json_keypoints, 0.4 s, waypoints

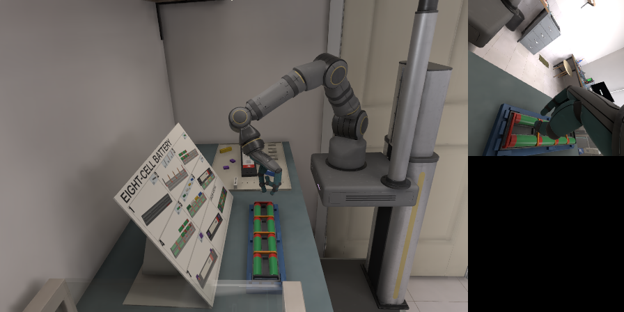R 361 325 948, 11 17 -98, -85 53 0, 5, tips 13 27 104, 13 52 105, 6 36 61. Base. Camera 373 1068 1389, 10 -91 -41, -100 -8 -6
{"arm": {"points": [347.8, 304.1, 1065.8, 371.3, 318.5, 948.4, 350.0, 331.7, 948.4], "thumb": [13.0, 26.6, 103.5], "index": [12.9, 52.2, 104.7], "middle": [5.6, 36.2, 61.5]}, "base": [0.0, 0.0, 0.000]}

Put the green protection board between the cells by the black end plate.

{"arm": {"points": [352.3, 303.2, 1070.8, 376.1, 298.3, 952.2, 361.2, 325.3, 952.1], "thumb": [12.2, 23.0, 104.6], "index": [12.3, 55.5, 105.6], "middle": [5.0, 36.3, 62.5]}, "base": [-0.1, 0.0, 0.000]}
